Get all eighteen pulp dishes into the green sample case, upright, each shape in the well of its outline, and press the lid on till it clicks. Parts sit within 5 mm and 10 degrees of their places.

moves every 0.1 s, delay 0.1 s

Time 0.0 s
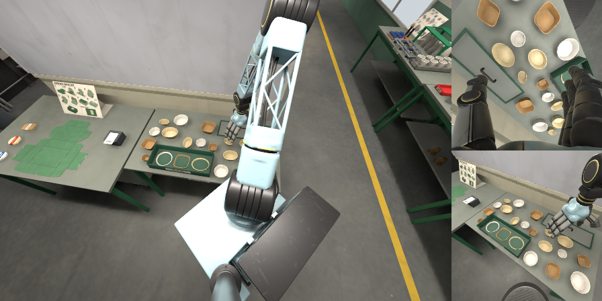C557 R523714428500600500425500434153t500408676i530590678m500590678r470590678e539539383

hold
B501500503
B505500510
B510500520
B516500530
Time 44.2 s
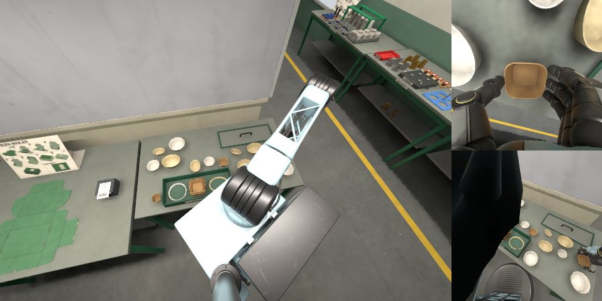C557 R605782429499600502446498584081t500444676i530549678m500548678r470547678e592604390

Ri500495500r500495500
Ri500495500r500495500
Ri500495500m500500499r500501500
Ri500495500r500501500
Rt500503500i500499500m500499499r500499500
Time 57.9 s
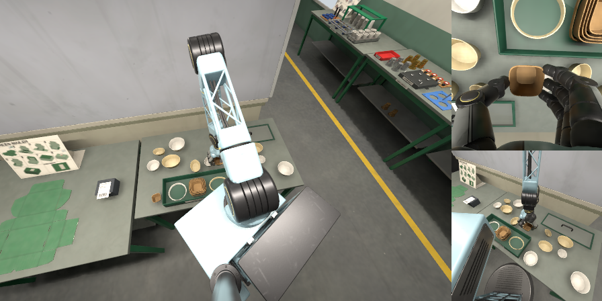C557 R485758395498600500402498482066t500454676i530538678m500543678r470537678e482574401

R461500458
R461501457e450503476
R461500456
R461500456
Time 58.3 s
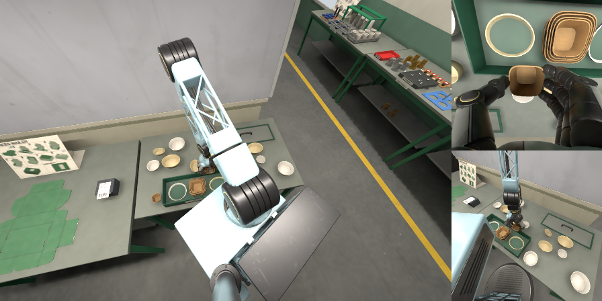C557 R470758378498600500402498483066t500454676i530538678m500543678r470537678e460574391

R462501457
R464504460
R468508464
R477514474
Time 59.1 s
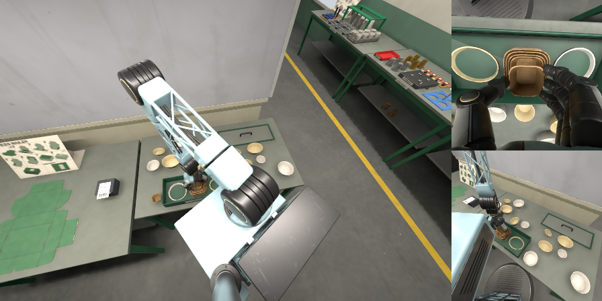C557 R449765355498600500402498482066t500454676i530538678m500543678r470537678e432582372

hold
hold
R500507500
R500514501
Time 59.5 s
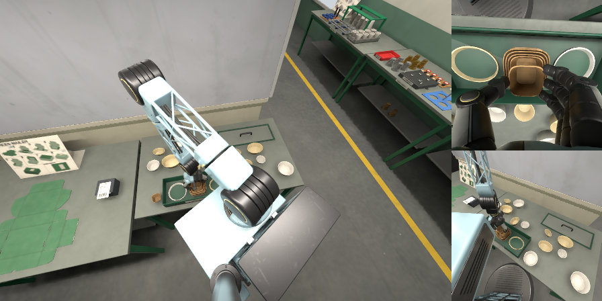C557 R449765356498600500402498482066t500454676i530538678m500543678r470537678e432582373

R500517501
R500514501
R501510500
R500507500
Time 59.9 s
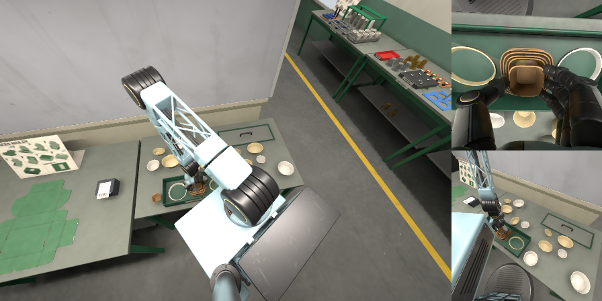C557 R449771356498600500402498482066t500454676i530538678m500543678r470537678e430588374

hold
hold
hold
Rt500493500i500505500m500505500r500505500
Rt500494500
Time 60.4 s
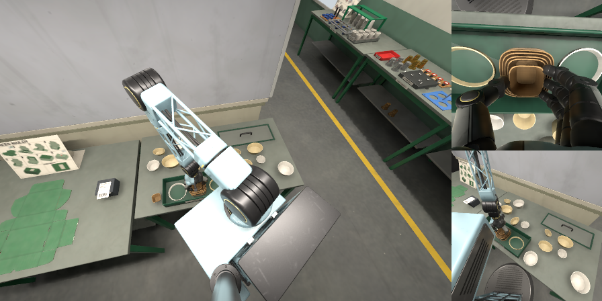C557 R449772356498600500402498482066t500454676i530538678m500543678r470537678e430590374

Rt500494500
Rt500494500i500505500m500505500r500505500
Rt500494500i500505500m500505500r500505500
Rt500494500i500505500m500505500r500505500
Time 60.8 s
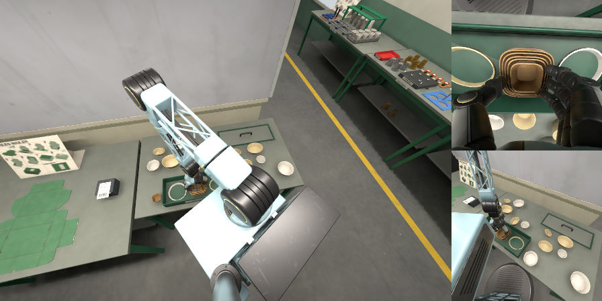C557 R449772356498600500402498482078t500448676i530544678m500549678r470543678e430590374

Rt500494500i500505500m500505500r500505500
Rt500494500i500505500m500505500r500505500
Ri500505500m500505500r500505500
Rt500496500i500505500m500504500r500505500
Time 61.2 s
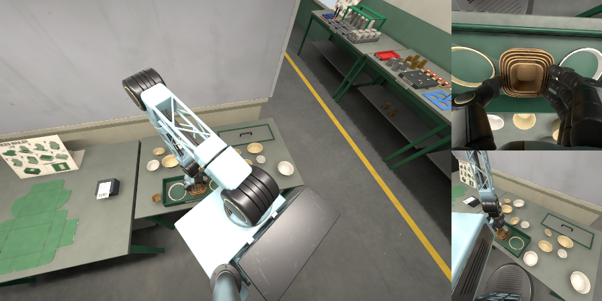C557 R449772356498600500402498482090t500441676i530550678m500555678r470549678e430590374

Rt500497500i500505500m500503500r500505500
Rt500497500i500505500r500505500
R500498500t500504500i500498500m500498500r500498500
R497487499t500508500i500495500m500494500r500495500
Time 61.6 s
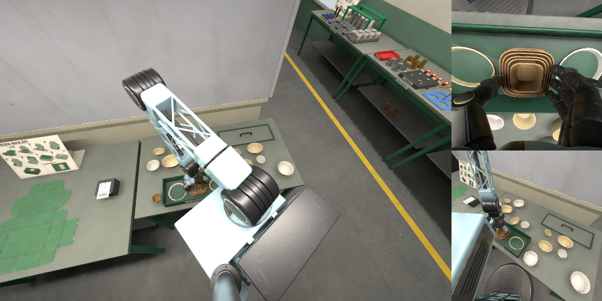C557 R449772356498600500402498482097t500438676i530555678m500558678r470554678e430590374

R492475497500502500500t500511500i500492500m500491500r500495500
R482474494500508500500t500512500i500495500m500489500r500495500
R472481492500515500500t500505500i500495500m500495500r500495500
R466490490499520500500t500505500m500495500
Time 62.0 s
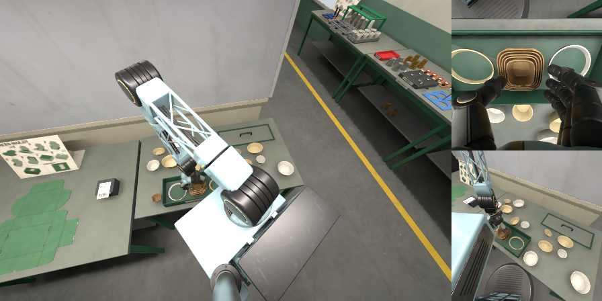C557 R444764354498600500401498490076t500449676i530548678m500548678r470548678e430582371

R463496490499521500500t500502500i500498500m500499500r500499500
R464499489500520500500t500505500i500497500m500497500r500498500
R463499489500520500500t500502500i500499500r500499500
R463500489500520501500t500503500i500498500r500498500
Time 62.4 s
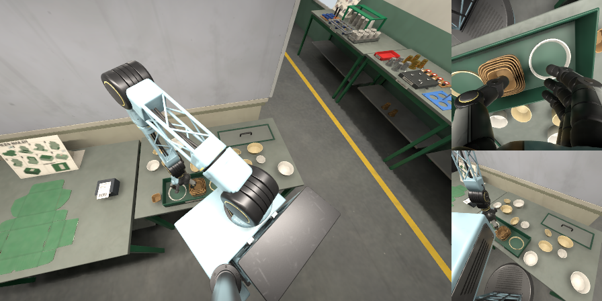C557 R430762350498600500402498519071t500452676i530545678m500546678r470546678e425578363

R464500489500520501500t500500501i500500499r500499500
R464500489500520500500t500499500
R463499489500520500500t500499500
R463500488500520500500
